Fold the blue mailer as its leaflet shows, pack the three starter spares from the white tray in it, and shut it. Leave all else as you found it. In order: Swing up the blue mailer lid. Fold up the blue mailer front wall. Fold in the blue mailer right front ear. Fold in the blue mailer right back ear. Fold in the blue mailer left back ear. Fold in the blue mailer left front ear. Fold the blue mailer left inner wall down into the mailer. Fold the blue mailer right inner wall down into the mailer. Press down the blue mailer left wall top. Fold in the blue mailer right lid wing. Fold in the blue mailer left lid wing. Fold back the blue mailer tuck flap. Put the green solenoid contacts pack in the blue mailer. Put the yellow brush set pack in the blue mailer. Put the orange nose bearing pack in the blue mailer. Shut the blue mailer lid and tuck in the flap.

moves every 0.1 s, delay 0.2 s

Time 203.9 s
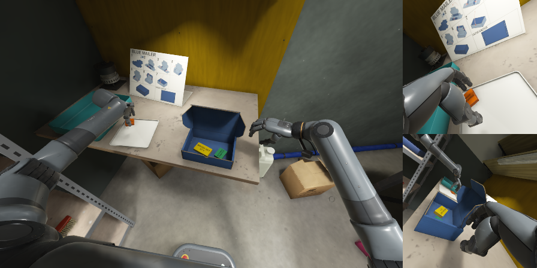C548 R563620345466591525426458552038t517519623i526574625m506574625r485574621e606608238 L402638398501600499524499403067t516495624i527411625m506411624r484412621e402586285 E508548

L496503502500499501500
L500499500
hold
hold
hold
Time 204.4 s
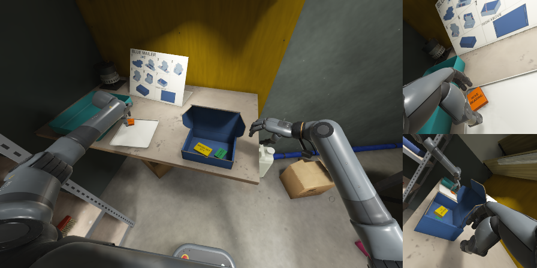C548 R563620345466591525426458552038t517519623i526574625m506574625r485574621e606608238 L397642401500600500529500404067t516495624i527411625m506411624r484412621e404587287 E508548

L501505500
L502510499
L503511499
L504509498
L504505494e495501494
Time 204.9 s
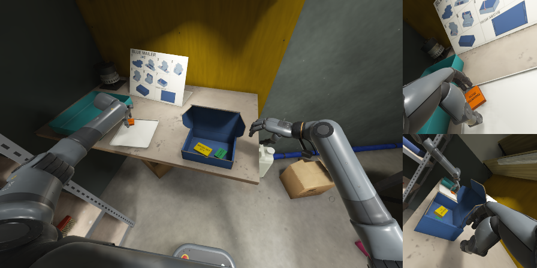C548 R563620345466591525426458552038t517519623i526574625m506574625r485574621e606608238 L397645400500600500529500404067t516495624i527411625m506411624r484412621e405588287 E508548

L504503489i500501500e490500489
L504504486
L503503487
L501504494
L500506500
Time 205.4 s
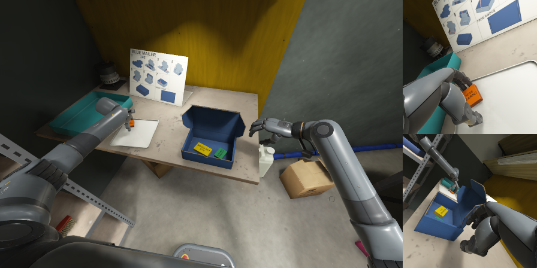C548 R563620346466591525426458552038t517519623i526574625m506574625r485574621e606608238 L400647395499600500529500404067t516495624i527412625m506411624r484411621e401589282 E508548

L500506501r500501500
hold
hold
L501505500t500496500i499506500m500506500r501506501
L502504501t500490500i499512500m500511500r501511501
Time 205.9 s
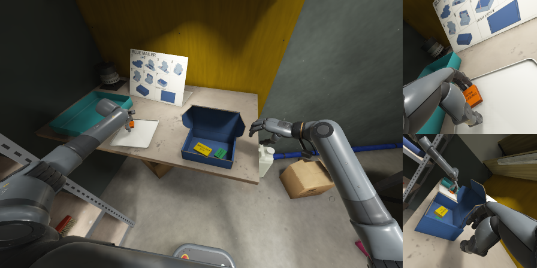C548 R563620346466591525426458552038t517519623i526574625m506574625r485574621e606608238 L399647396499600501529501404067t516495624i527412625m506411624r484412620e401589282 E508548

L502504502t500489500i499512500m500512500r501513501
L503504502t500490500i499512500m500512500r501512500
L502501502500500499500t500491500i500505500m500505500r500505500
Lt500503500i500505500m500499500r500505500
L500501499t501498500i500501500m500500499r500504500
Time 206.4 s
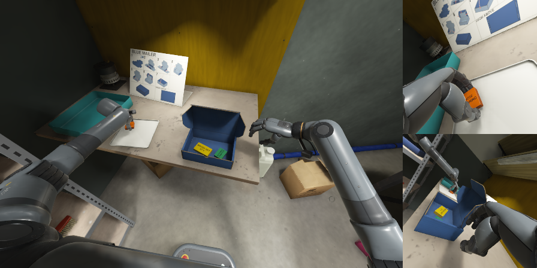C548 R563620345466591525426458552038t517519623i526574625m506574625r485574621e606608238 L400648396500600500529500404044t516485624i526425625m506424625r485425621e402589283 E508548

Lt501493498i500504499m500503499
L499499500t501486498i500505499m500504499
L500490500i500506499
L503478498500501500500t500487499i499508499m500506500r500502499
L515470489500506500500
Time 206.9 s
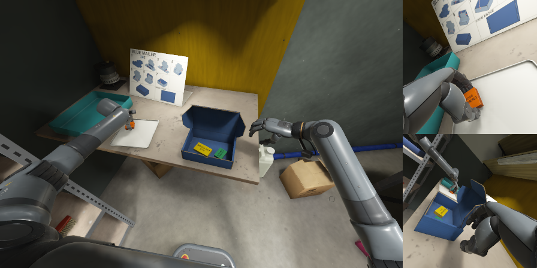C548 R563620345466591524426458552038t517519623i526574625m506574625r485574621e607608238 L401645396500600500529500404042t517484623i526426625m506424624r485428621e401589282 E508548

L526469479500511500500t501487498m500506499
L534478474500515500500
L538488472500518500500
L540494471499519499500e486493482
L541495472499519499500e488492485
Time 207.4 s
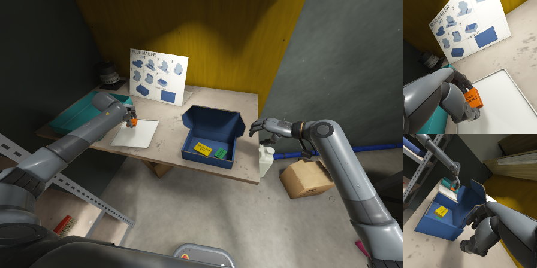C548 R563620346466591525426458552038t517519623i526574625m506574625r485574621e606608238 L417634384499600501504501400042t516484624i526426625m506425625r485429621e392585273 E508548

L541495471500519499500e490493487
L541495471500518499500e492494489
L540494471500518500500
L541495471499519500500
L541495472499519500500r500500501
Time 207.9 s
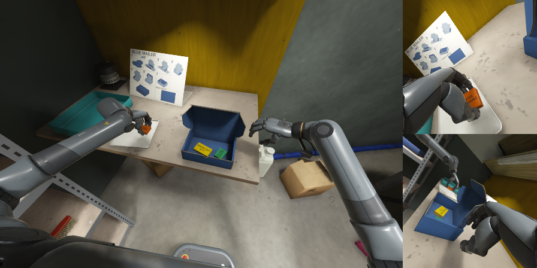C548 R563620345466591525426458552038t517519623i526574625m506574625r485574621e606608238 L440632367499600501469500405042t516484624i526426625m506425625r485429621e387582266 E508548

L540495472500519499500
L540495471500519499500
L541495472500517499500
L544496476500512500500r500502499
L547498481499506500500
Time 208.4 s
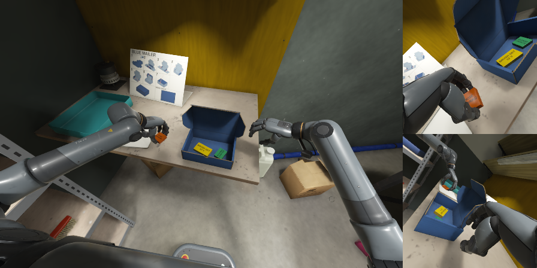C548 R563620345466591525426458552038t517519623i526574625m506574625r485574621e606608238 L460629353500600501441500419042t516484624i526426625m506425625r485429621e387581266 E508548

L550499483
L550499485
L550499487r500500501
L549500491500499499500
L546501506500495499500
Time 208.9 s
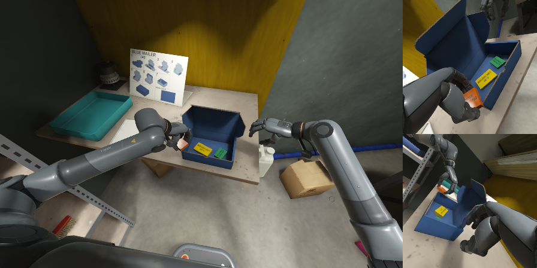C548 R563620345466591525426458552038t517519623i526574625m506574625r485574621e606608238 L490629344500600500437500422042t517484624i526426625m506425625r485429621e397592275 E508548

L540501520500492500500r500502499
L525501517
hold
hold
Lr499500500
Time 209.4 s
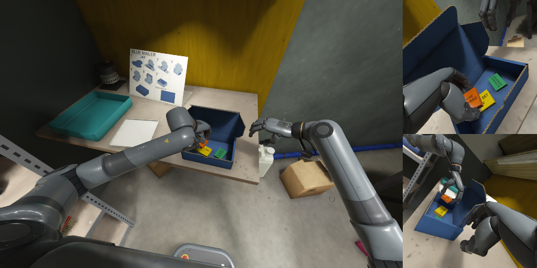C548 R563620345466591524426458552038t517519623i526574625m506574625r485574621e606608238 L503630349500600499443499418042t517484624i526426625m506425625r485430621e412598285 E508548

L499499500501499500500
hold
L502509504500500500500
L502523510500501500500
L502531512
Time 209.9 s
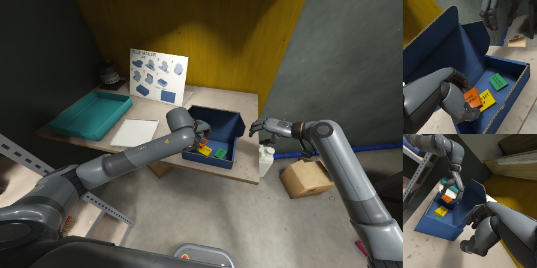C548 R563620345466591525426458552038t517519623i526574625m506574625r485574621e606608238 L504632351500600500443500418042t517484624i526426625m506425625r485430621e412599285 E508548

L502529509
L502523504
L501515501
L500508500
L499503500
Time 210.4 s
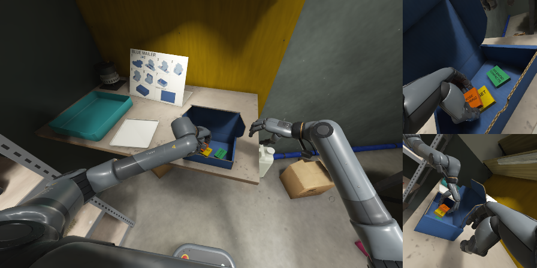C548 R563620345466591525426458552038t517519623i526574625m506574625r485574621e606608238 L504645354500600500443500418042t517484624i526426625m506425625r485430621e416602283 E508548

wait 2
Rt500498500i500503500m500503500r500502500 Lt501490499i500506499m500504499
Rt500492500i501508500m500508500r499508500 Lt500497500i500502500m500502500
Rt500488500i501512500m500512500r499512500 Lt500501500i500499500m500499500r500499500
Lt500501500i500498500r500498500
Lt500502500i500498500m500498500r500497500
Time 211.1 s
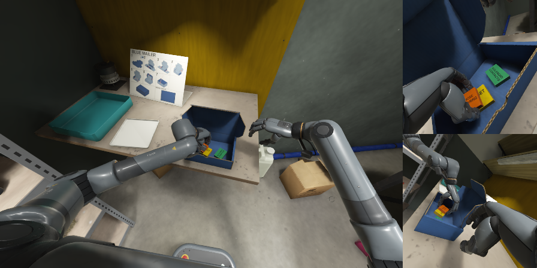C548 R563620345466591525426458552051t517513624i527580625m506581625r484581621e606608238 L504645354500600501443500418044t516485624i526426625m506424625r485430621e416602283 E508548

Lt500502500i500498500m500497500r500497500
Lt500505500i501493500m500494500r499493500
Lt500507500i501490500m500491500r499488500
Lr499488500
Lt500503500
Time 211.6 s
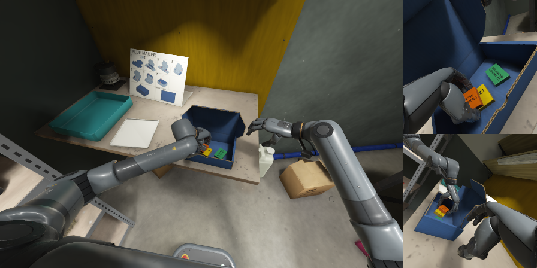C548 R563620345466591525426458552062t517508623i527586625m506586625r484586621e606608238 L504645354500600500443500418052t516489624i526421625m506419625r485424621e416602283 E508548

hold
hold
L500497499
L500485499
L499472499
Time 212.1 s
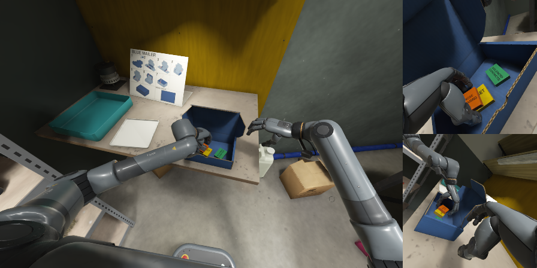C548 R563620345466591525426458552062t517507623i527586625m506586625r484586621e606608238 L504644354500600500443500418063t516493624i527414625m506414625r484414621e416602283 E508548

L494466493500501500500
L487467487500503500500
L477478477499505500500e471486489
L467489472499507500500
L459497485500505500500
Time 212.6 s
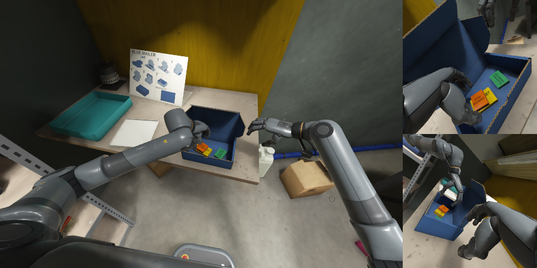C548 R563620345465591525426458552062t517507623i527586625m506586625r484586621e606608238 L499630348500600500440500420063t516493624i527414625m506414625r484414621e407596282 E508548

L455500503
L453501513
L452501516
L452500516
L456499515500501499500
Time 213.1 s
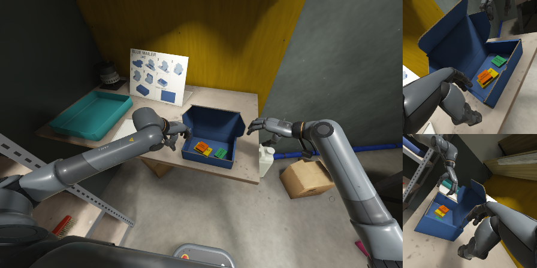C548 R563620345466591525426458552062t517507623i527586625m506586625r484586621e606608238 L472629349500600500436500423063t516493624i527414625m506414625r484414621e391586270 E508548

L473493513502505495500
L492487511505510490500
L501484510506512488500
L503484510506513488500
L502484510506513488500
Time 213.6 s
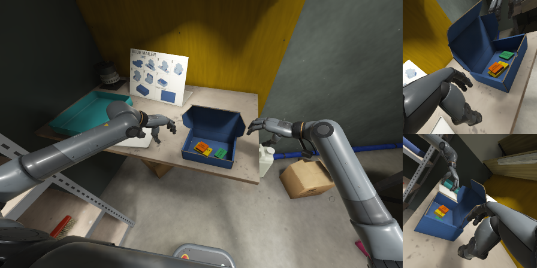C548 R563620345466591525426458552062t517507623i527586625m506586625r484586621e606608238 L463623356516599506426516434063t516493624i527414625m506414625r484414621e385578265 E508548

R499499501 L502484511506512487500
R498493503502500503500 L502484511506512487500
R496486505504499506500 L502484510506513487500
R496483506505499507500 L503485509507513487500
R496483507505499507500 L503485510507513487500
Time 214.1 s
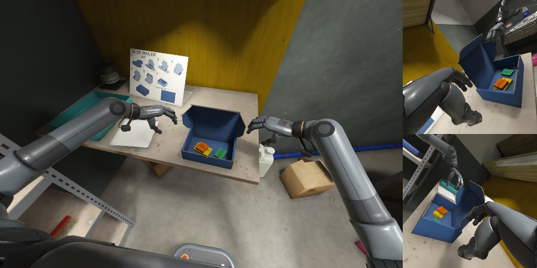C548 R561616347460587528428452550062t517507623i527586625m506586625r484586621e606608239 L465614362541591511420541456063t516493624i527414625m506414625r484414621e388582267 E508548

R495484507505499508500 L502485510506513488500
R495484507505499508500 L502485511506513488500
R496484507504499507500 L503486511506512487500
R496483507504499507500 L503485511506512487500
R495484507505499508500 L502485511506513488500
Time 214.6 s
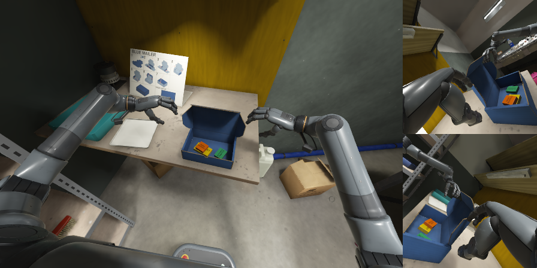C548 R558606351448578534435438543062t517507623i527586625m506586625r484586621e603610242 L467605368564576509426564482063t516493624i527414625m506414625r484414621e398592276 E508548

R495484506505499508500 L505485512505512489500
R495484507505499507500 L522485515503507493500
R496485506505499506500 L536485517
R498491503503500504500 L526490511
R500497501501500502500 L509496503
